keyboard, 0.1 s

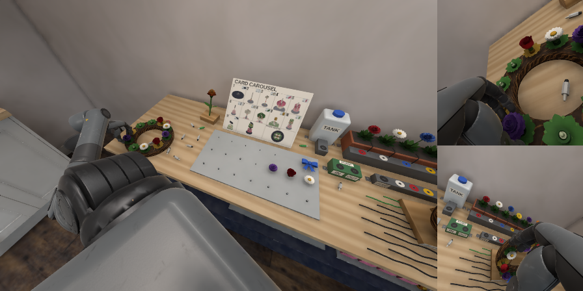R 552 229 35, 0 100 0, 71 0 71, 96, tips 17 -13 122, 29 106 123, 6 107 125, -18 107 121. L -507 581 549, -1 100 -1, -16 -1 -99, 43, tips 16 -17 123, 26 -78 125, 6 -77 124, -13 -42 57. Base. Head 45 50. Camera 649, 0 76 64, 100 0 0

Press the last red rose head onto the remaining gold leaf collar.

L> r3 z4 index 0 2 0 middle 0 1 0
